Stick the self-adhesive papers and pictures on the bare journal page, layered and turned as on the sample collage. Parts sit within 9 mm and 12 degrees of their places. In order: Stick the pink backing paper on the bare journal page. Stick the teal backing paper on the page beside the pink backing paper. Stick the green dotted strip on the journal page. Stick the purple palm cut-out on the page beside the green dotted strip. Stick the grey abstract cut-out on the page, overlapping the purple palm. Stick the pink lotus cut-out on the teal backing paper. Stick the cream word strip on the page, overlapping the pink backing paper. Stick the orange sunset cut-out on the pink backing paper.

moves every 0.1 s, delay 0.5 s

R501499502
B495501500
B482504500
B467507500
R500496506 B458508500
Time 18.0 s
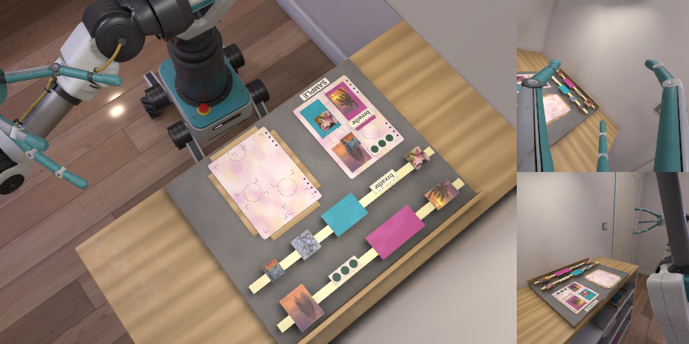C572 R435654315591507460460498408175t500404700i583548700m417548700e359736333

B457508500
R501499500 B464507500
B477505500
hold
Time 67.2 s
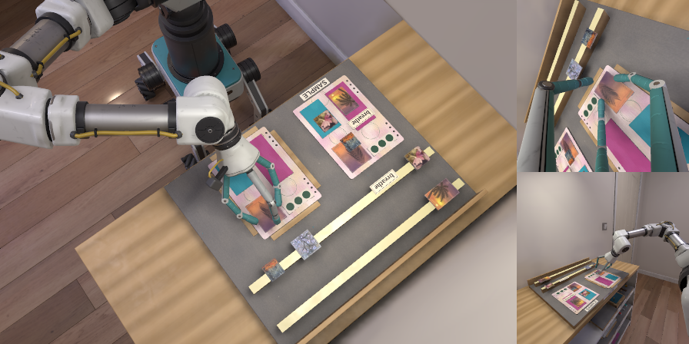C572 R503743307539577449454564561051t500471699i531514699m469514699e389666335

Rm496504501
Ri502503501
hold
Rm496504501
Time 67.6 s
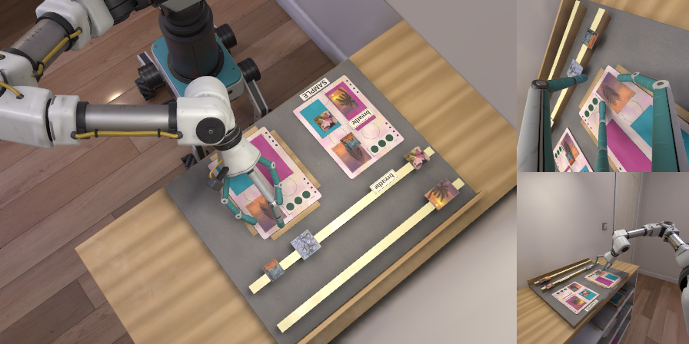C572 R503743307539576449453564561067t500459699i534519699m466519699e389666335

R500499502
R499497502
R499494503t500503500i499500500m501500500
R498494504t500508500i492496500m508496500
R499496504t500512500i490493500m510494500
R499499503t500505500i490494500m510494500
R499500502t500504500i495497500m505497500
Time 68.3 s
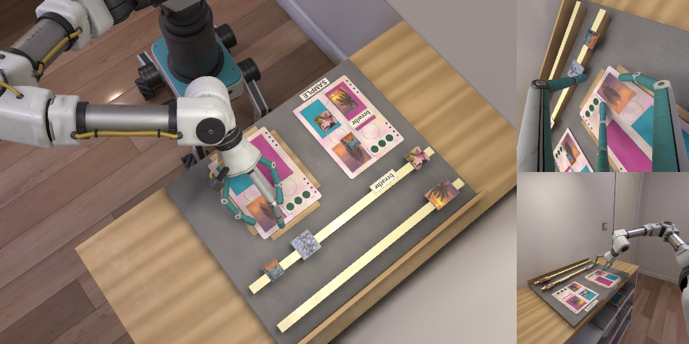C572 R503743307539576449453564561070t500459699i536521700m464521700e389666335

R499500502t500504499i496498499m504498499
R499500503t500510498i491494497m509494497
R500502503t500501500i500499500m500499500
R500504502t500497501i502501501m498501501
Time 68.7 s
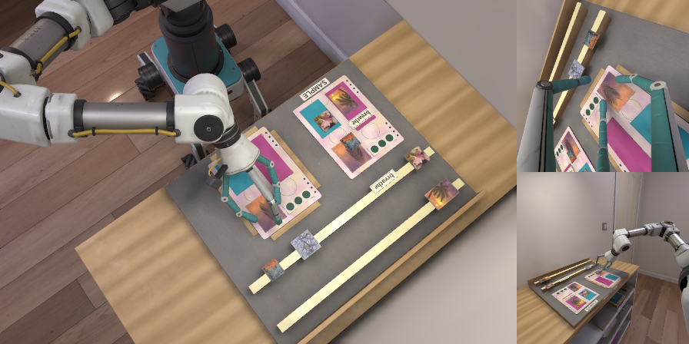C572 R503742307539577449453564561053t500469700i529517700m471517700e388666336

R500506502
R500507502
R500505502i501501500
hold
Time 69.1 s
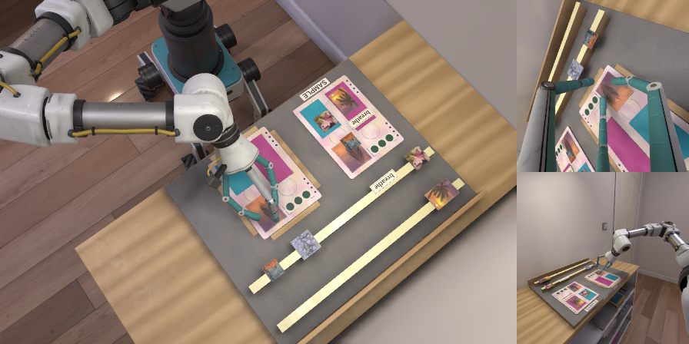C572 R502742308539576449454564561035t500476698i520512698m479512698e388666336

Rm499503501
Ri501504501m499504501
Ri501505501m498505501
Ri501506501m498506501
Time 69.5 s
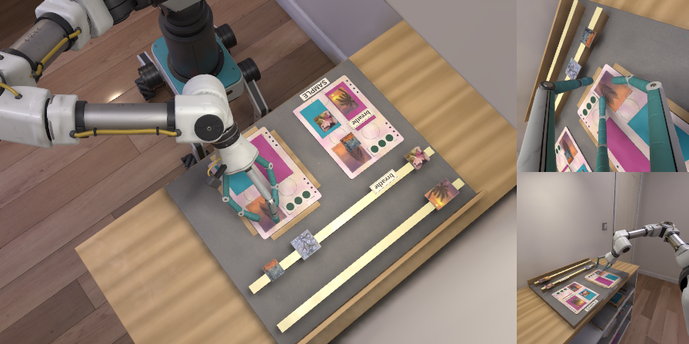C572 R502744308539576448454565561042t500471700i524512699m476512699e388666335

hold
R500501500i501507501m498507502
R500491501e497498502
R500480499i501507501m497507502e495493505
R502468490i502505501e494491506
R504462478500500501500i500498500m500499500
R506472460501500501500i500496500m501496499
R508485447502500502500m502496499
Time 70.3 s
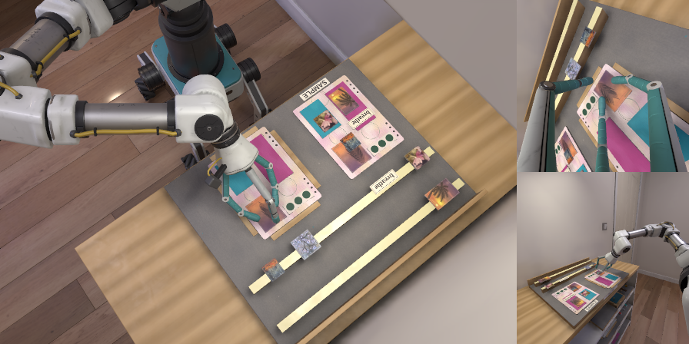C572 R502744308539576448454565561042t500471700i524512699m476512699e388667335

R509495439502501502500
R508498440502501501500e516512490
R506501453e513510492
R504504469500500500500
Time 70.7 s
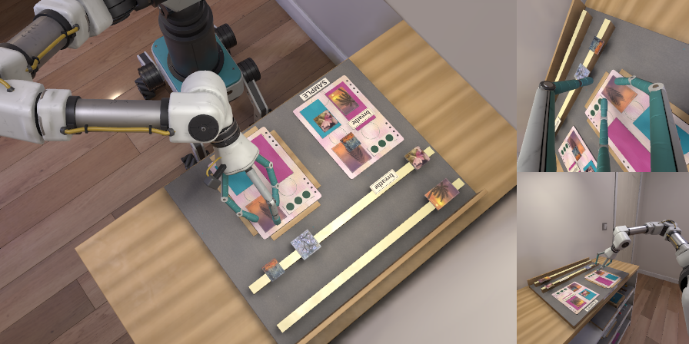C572 R503734303538577449453564561048t500471700i526517700m474518701e387664337

R502505485
R502503496500500500500
hold
hold
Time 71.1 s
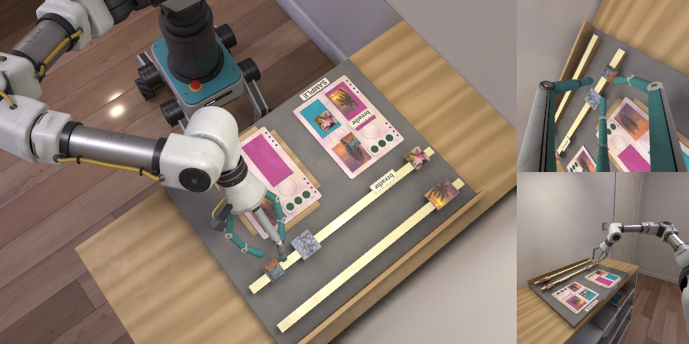C572 R505732284536579451452561563045t500471700i525515700m475515700e391667334

R500499501
hold
hold
hold
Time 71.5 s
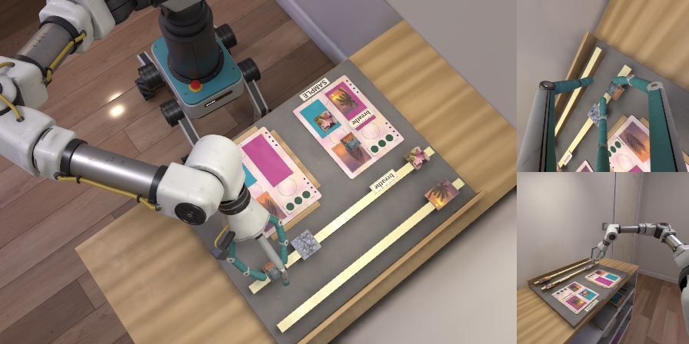C572 R506734276536580452452560564045t500471700i525515700m475515700e393668333

R500505502
R499511503500499500500
R499514503
R500512502t500503500i497498500m503498500
R500507502t500508500i492495500m507495500
R499504503t500512500i489494500m511494500
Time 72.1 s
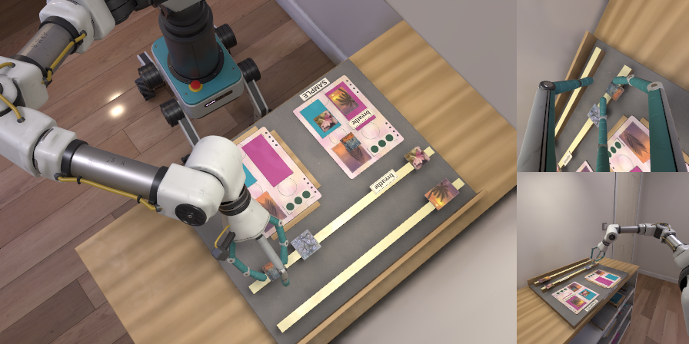C572 R506734276536580452452560564045t500471700i525515700m475515700e393669333

Rt500501500i497500500m502500500
R499502502t500504499i493498498m507497498
Rt500503498i493498497m508498497
R499501502
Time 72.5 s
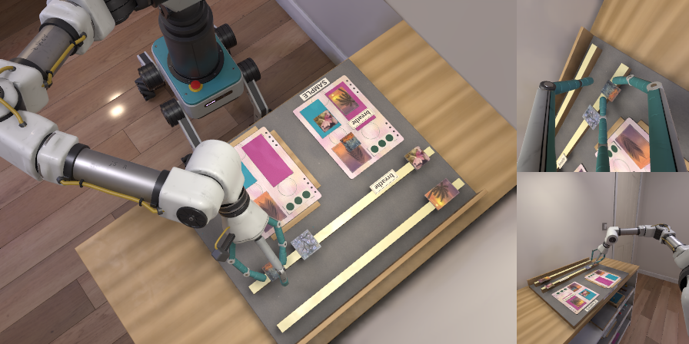C572 R505739276537580452452560563041t500473700i524513700m477513700e393670332

hold
hold
hold
hold
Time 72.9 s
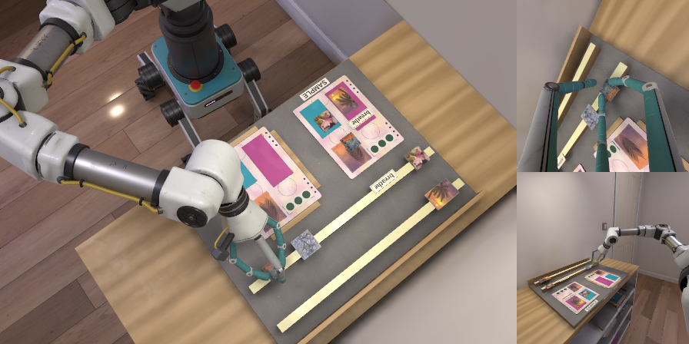C572 R505739277537580452452560563028t500481699i519508699m481508699e392671332

hold
R500498501
R500495501
R500488502
R500480505
R499481520e495491505
R497488537e494488507
R495495551e492490507
R494499557e491491507
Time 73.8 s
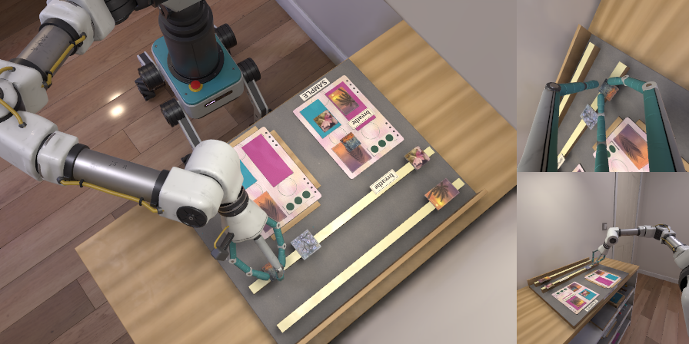C572 R505740277537580452451560563025t500484698i519507699m481507699e392671332

R493501560500501500500
R493503559
R495505554
R496509545
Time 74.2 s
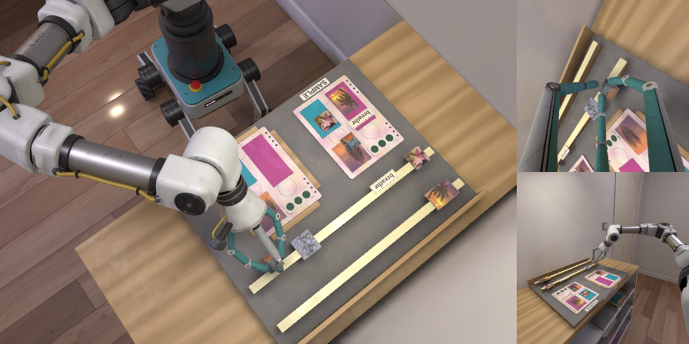C572 R504734282537580452452560563025t500484698i519507699m481507699e391668334

R497513530
R498515516e504501499
R499511506e503502499
R500505502e500502499
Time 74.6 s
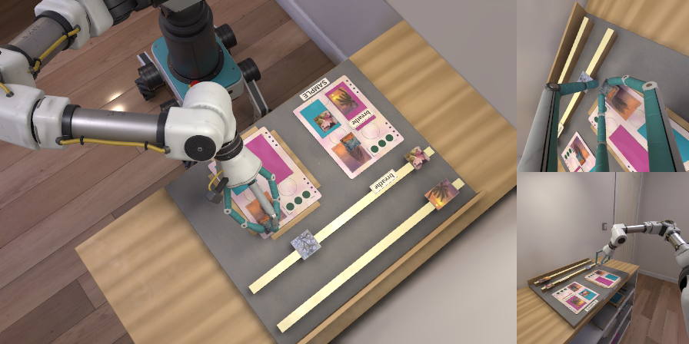C572 R502735302537579451452561563025t500484698i519507699m481507699e388664337

Re500503499
hold
hold
hold
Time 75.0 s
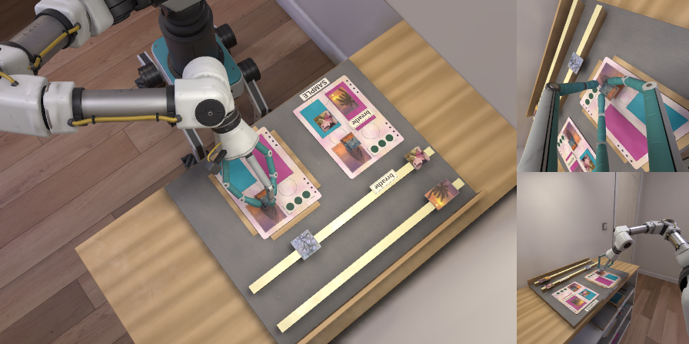C572 R501739314536579451452561564025t500484698i519507699m481507699e389662337

hold
hold
hold
hold
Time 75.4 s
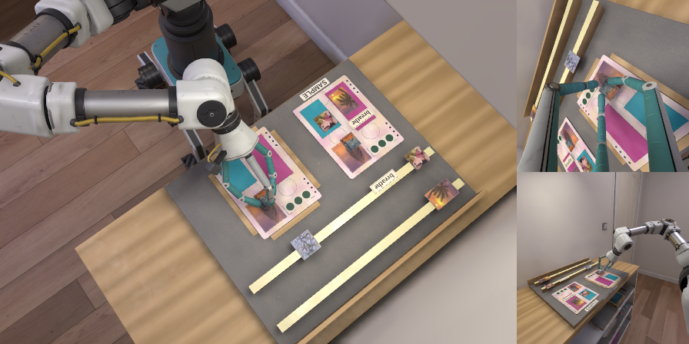C572 R501741315536580452452561564025t500484698i519507699m481507699e390662337

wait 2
R500502502501501498500
R500505502503501497500
R500507502503501497500
R500507502502500497500
R501504502t500497501i495502499m504501499
R501501501t500492501i500505500m499504500
Rt500490502i504506501m496506501
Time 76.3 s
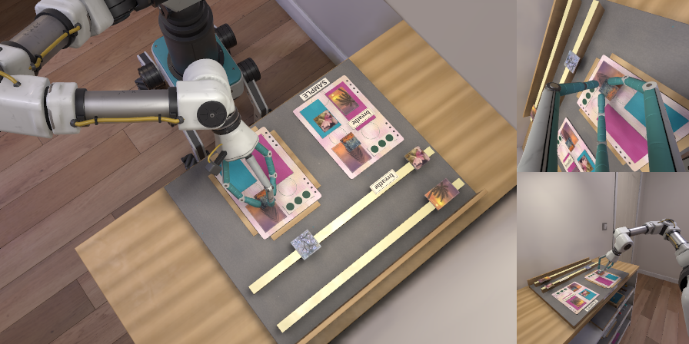C572 R501741315536580452453560564025t500484698i519507699m481507699e389662337

R501498500t500492501i505505501m495505501
hold
Ri504503501m498501500
hold
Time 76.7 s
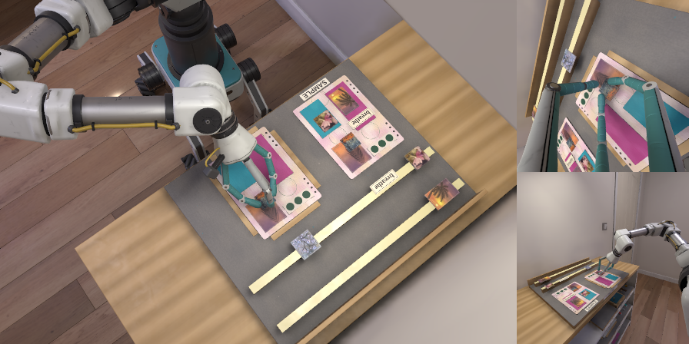C572 R501744315539580454455560566026t500483698i519507699m481508699e388665336

Ri504503500
hold
R501499501i504503501
R501496502498500503500
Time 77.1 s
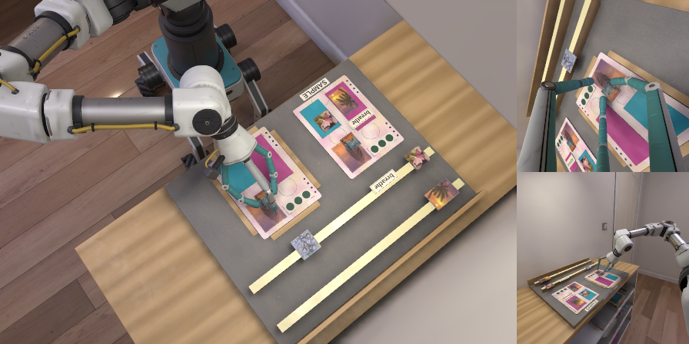C572 R502743315539580454455560566041t500473699i522512699m476514700e388665336

R501494502496500505500t500503500i500501501m503498500
R501494503t500508500i494497500m508496500
R500497503t500512500i489493500m511494500
Rt500505500i490494500m505497500
R499500502t500505500i495497500m504497500
R500500503i497498499m504498499
R500500503t500509497i491495496m511494496
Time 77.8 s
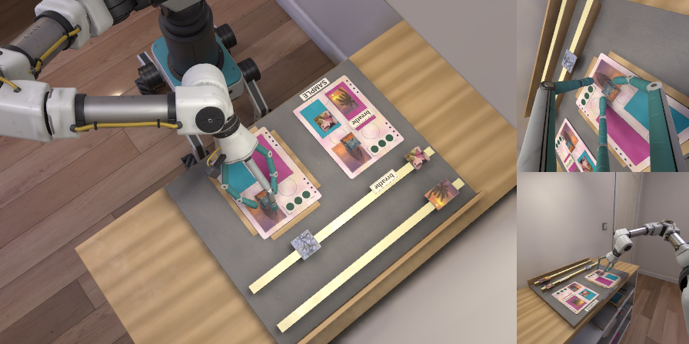C572 R502743315537580452453560565043t500473699i525515700m476514700e390664336

R500502503t500501500i499499500m501500500
R499504502t500498501m497501501
R499506502
R500507502
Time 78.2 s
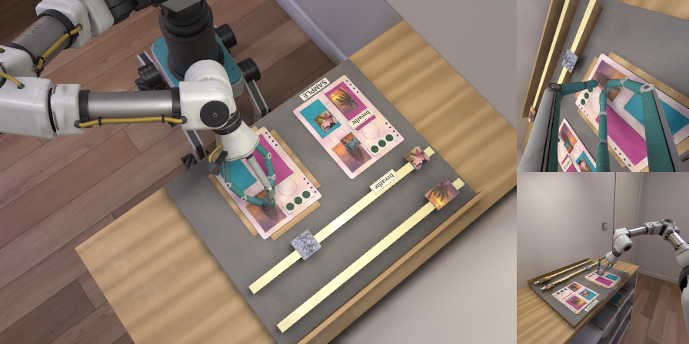C572 R501742315536580451453561564021t500483699i514508700m485509700e390663336

R500505502
Ri501502501m499502501
Ri500504501
Ri501505501m498505502
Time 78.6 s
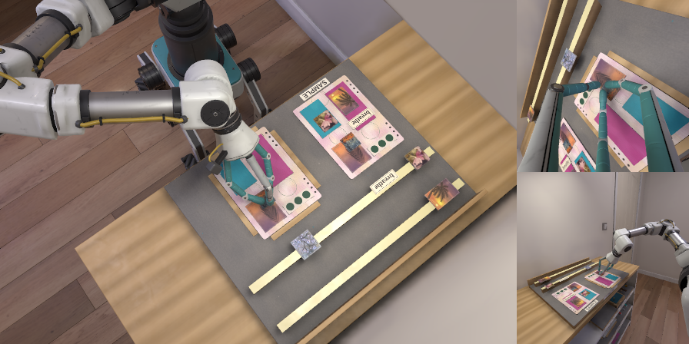C572 R501743316536580451453561564013t500486699i511506699m489506699e391663336

Ri501506502
Rm498506502
Ri501507502m498507502
R501501500i501508502
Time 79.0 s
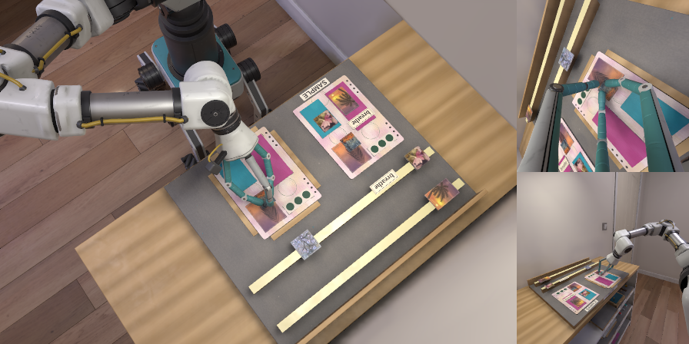C572 R501745316536579451453561564014t500485700i513504699m488504698e391664336

R501492500m497508503
R502480501t500498500i503510502m495509503e496494504
R509467504t500492500i509511501m489511501e503487506
R519459507t500487500i512506499m487506499e514481507
R536469511t500485500i513503499m488503499
R550485514501500501500i508500499m493500499
R560495516
R563498517e565490501
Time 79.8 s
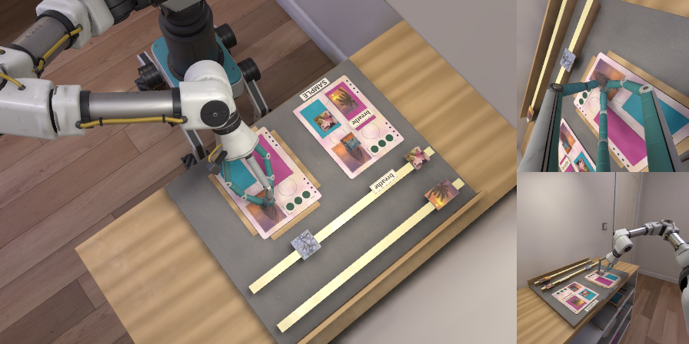C572 R501743315536580451453560564021t500484700i513511701m486511701e390663336

R563498518e565492505
R562499518e563496507
R562500518500499500500e561501508
R562500517
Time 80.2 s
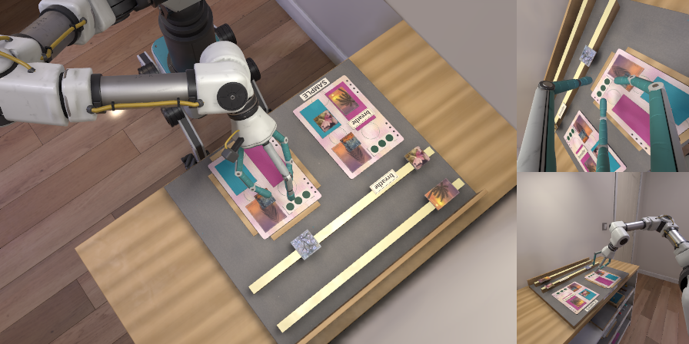C572 R515732319535580452452560565053t500468700i528517700m472517700e407655337

R562499517
R562499517501500500500
R562499517
R562499517
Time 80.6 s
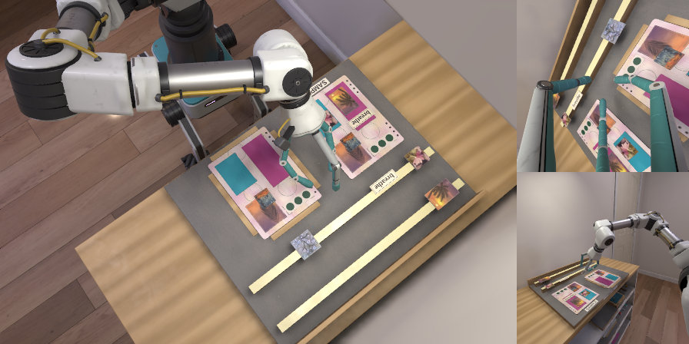C572 R534732323534581452452559565053t500467700i528517699m471516700e425652339

R561499517
R557499516e551516525
R544502513500499499500
R529504509
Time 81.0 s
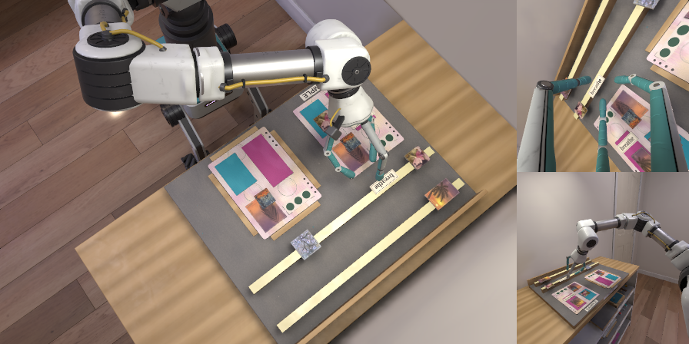C572 R556732328534581453451558565053t500467700i528517699m471516700e447654343

R514505505
R505504502
R501502501
hold
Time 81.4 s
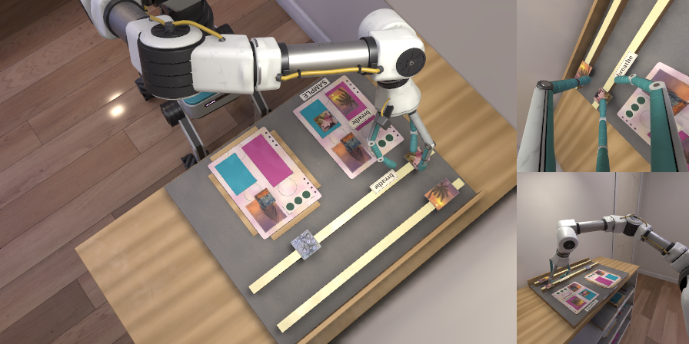C572 R578732334534582454451557566053t500467700i528517699m471516700e467659351

hold
hold
hold
hold
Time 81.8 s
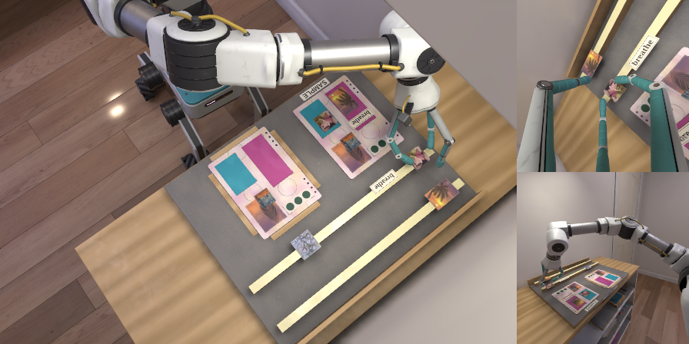C572 R586734335534582454451558565053t500467700i528517699m471516700e474662354

R500500501
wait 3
R499504501
R499509502
R499512502500499501500
R500511502t500504500i498498500m503498500
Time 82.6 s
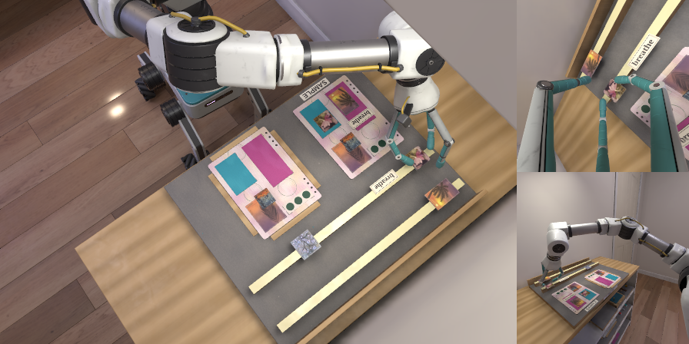C572 R586734335535582454451558565053t500467700i528517699m471516700e474662354

R500507502t500509500i493496500m508496500
R499504502t500513500i490494500m511495500
R499503502t500501500i494498500m506498500
R499502501t500503499i495499499m506499499
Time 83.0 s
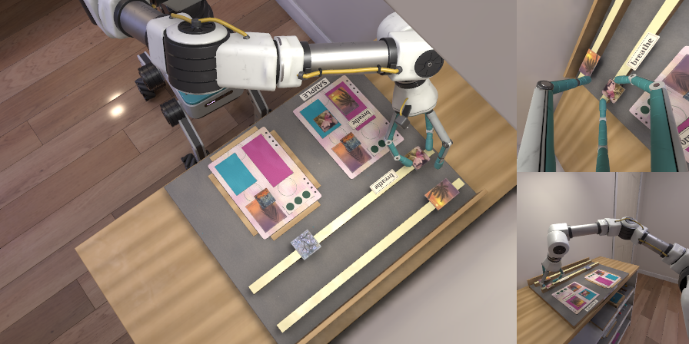C572 R586737335535582454451558565053t500467700i528517699m471516700e474663353

Rt500503498i494499498m507499498
R499502501
Rt500502499
hold
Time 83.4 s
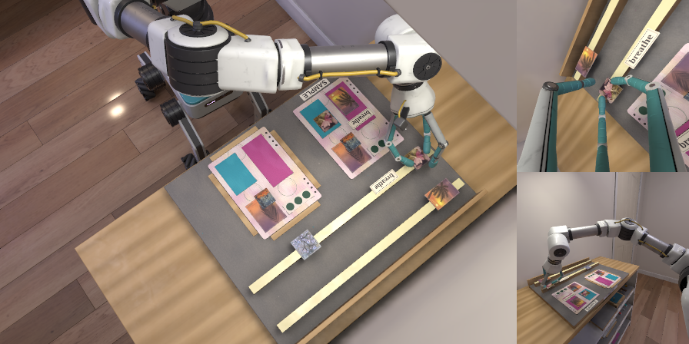C572 R586739336535582454450557565036t500478700i523511700m477511700e474664353

hold
hold
hold
R500499501
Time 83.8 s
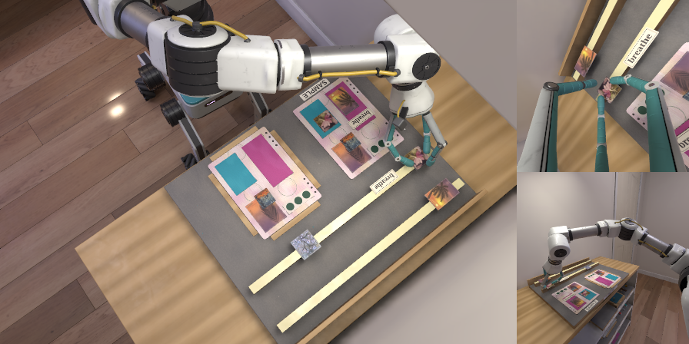C572 R585739336535582454450557565033t500480698i522509699m476509699e474664353

R500496501
R498488501
R492481500
R473482498
R453491496
R438497494e448482476
R433499494
R432499494500500500500
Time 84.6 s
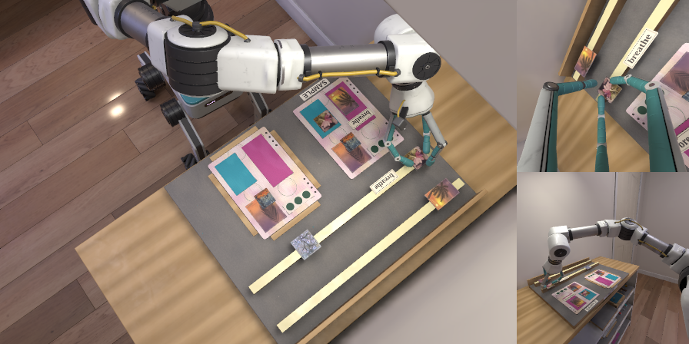C572 R585738336534582454450557565034t500480698i523510699m477510699e473663353

R432500494
R433501494
R433500494e439496486
R433500494e439499489
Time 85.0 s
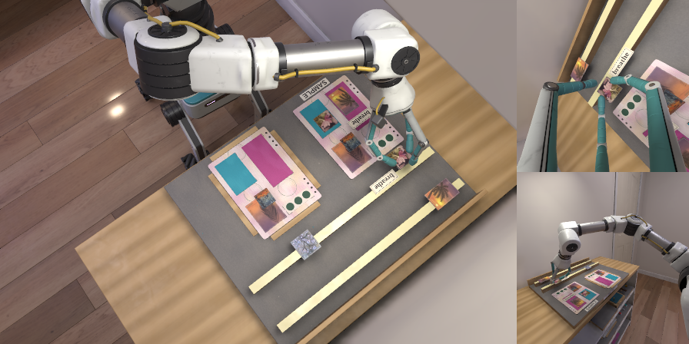C572 R572734335535582454450558565034t500480698i523510699m477510699e461657348

R433500494e434501491
R432501494e433506493
R433500494e431510496
R433500494e429521495
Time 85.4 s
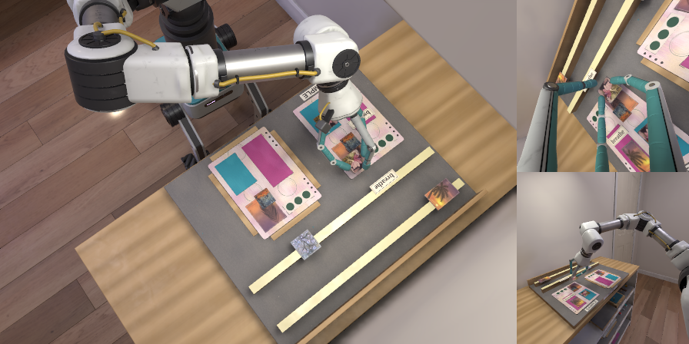C572 R547734333536581454450558564034t500480698i523510699m477510699e439653341

R434501494e427532495
R438503494
R445506496e438537501
R462511498e457534499
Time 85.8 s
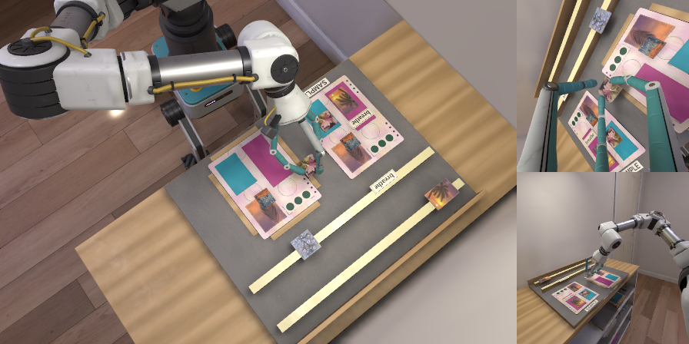C572 R523735330536581454450558564034t500480698i523510699m477510699e415652338

R479515499e479527497
R493513500
hold
hold
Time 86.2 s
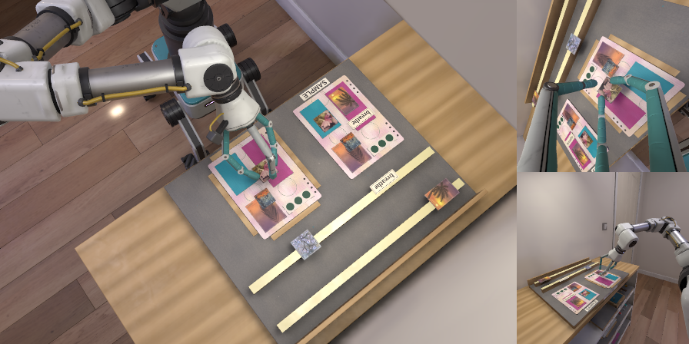C572 R499736328536581454450558565034t500480698i523510699m477510699e389661338

hold
hold
hold
hold
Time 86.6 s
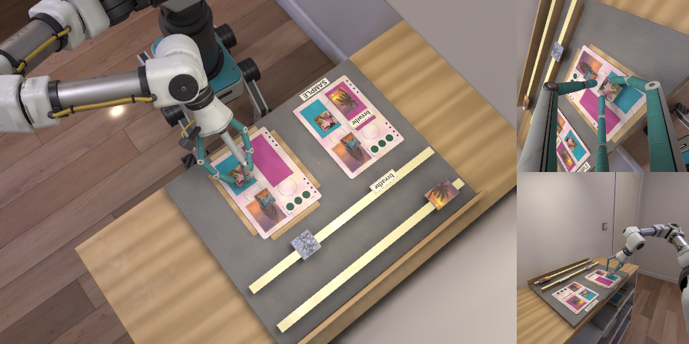C572 R489740327535582454450558565034t500480698i523510699m477510699e379670338

hold
R500499501
hold
hold
hold
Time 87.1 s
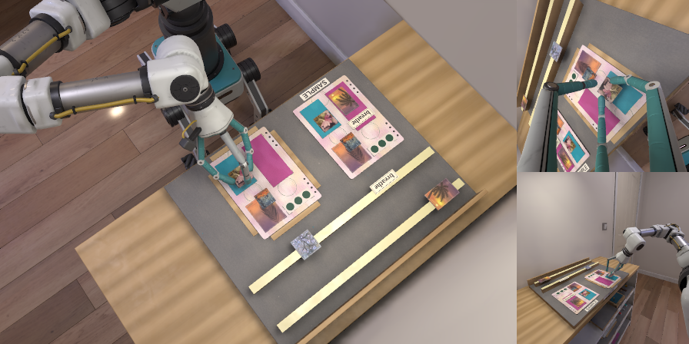C572 R489741328535582454450558565034t500480698i523510699m477510699e379670338

R501503502
R501506503500499500500
R500508503
R500507502
R501503501t500497501i496501499m504501499
R502500500t500492501i501504500m499504500
R502498500t500489501i504505500m496506500
Rt500491501i505505501m495505501
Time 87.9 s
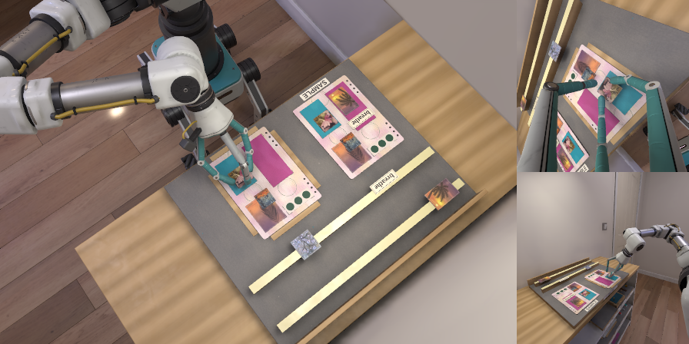C572 R489742328535582454450558565034t500480698i523510699m477510699e379670337

Ri505504501m495504501
R501499501i505504501
hold
Ri505504501
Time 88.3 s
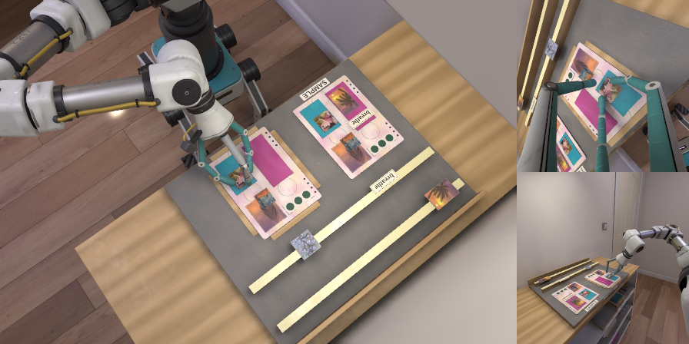C572 R489744328535582454450558564037t500477699i523512699m477511699e379671337

Ri505504501
R500499501i505505501m501500500
R500496501
R500493501t500503500i500502501m503498500
Rt500509500i492497501m507495500
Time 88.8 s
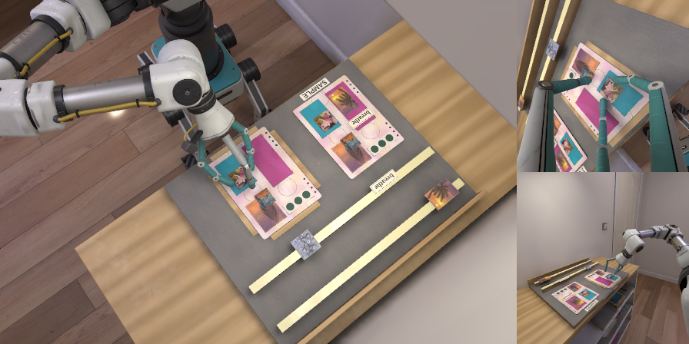C572 R489743327535582454449558564050t500468700i527515699m472516700e379671337

R500496502t500512500i490493500m510494500
R500499503t500505500i490493500m505497500
R499500503t500504500m504498500
R499500503t500504499i495497498m505497498
R499501503t500510497i491495496m511494496
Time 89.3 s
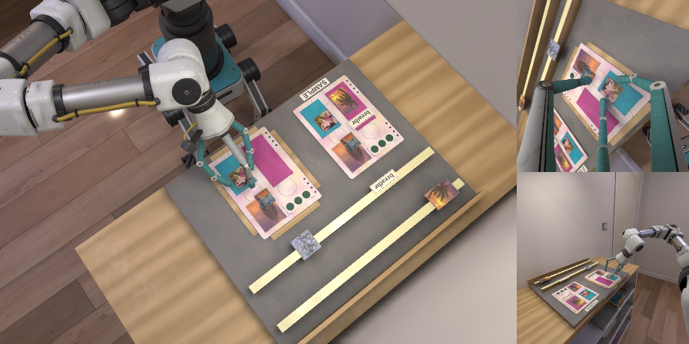C572 R489742327535582455449558564050t500470700i529517700m474515700e379671337

R500502503t500500501i500501500m501500500
R500504502t500497501i503502502m497502502
R500506502
R500507502
